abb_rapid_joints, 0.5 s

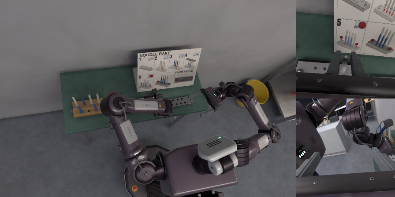R joints 26 69 -12 124 -56 58 -107, 343 -109 357, -27 95 -18, 94 22 -25, 110. L joints 110 22 -119 122 -72 -42 13, 508 83 161, 74 3 -67, 5 -100 0, 21. Torso joints 735. Base. Camera 86 350 1334, 31 -20 -93, -16 -97 16
T_ROB_R: MoveAbsJ [26.5,68.8,-11.8,124.3,-56.2,58.3,-107.0], vmax, fine, tool0;
T_ROB_R: g_MoveTo 110.0;
T_ROB_L: MoveAbsJ [110.4,21.9,-119.0,122.4,-71.8,-42.0,13.0], vmax, fine, tool0;
T_ROB_L: g_MoveTo 20.6;
Set_torso [735.4];
Set_base [0.0,0.0,0.0];

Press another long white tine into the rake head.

T_ROB_R: MoveAbsJ [26.4,68.8,-11.7,124.4,-56.2,58.3,-106.9], vmax, fine, tool0;
T_ROB_L: MoveAbsJ [119.8,19.8,-121.2,130.3,-73.6,-36.1,22.5], vmax, fine, tool0;
T_ROB_L: g_MoveTo 23.6;
